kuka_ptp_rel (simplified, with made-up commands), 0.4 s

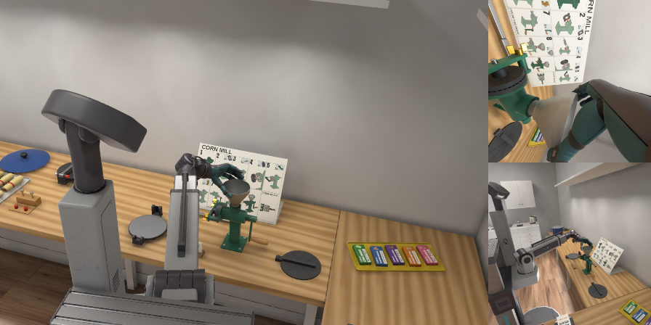R joints -11 98 63 -58 -75 4, 659 -64 283, -14 -80 -58, 99 -16 -2, 93, tips 15 -13 120, 22 105 118, 4 105 123, -12 99 119, -28 98 100. Torso joints 697. Base. Camera -830 -231 1285, 86 8 -51, 12 -99 5

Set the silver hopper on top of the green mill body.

PTP_REL {A1 0.00, A2 -1.02, A3 -1.0, A4 -0.24, A5 0.54, A6 0.90}
GRIP(88.7)
SET_thumb({thumb_x 0.9, thumb_y -1.2, thumb_z 0.3})
SET_index({index_x -1.2, index_y 0.7, index_z 0.1})
SET_middle({middle_x -0.1, middle_y -1.3, middle_z 1.0})
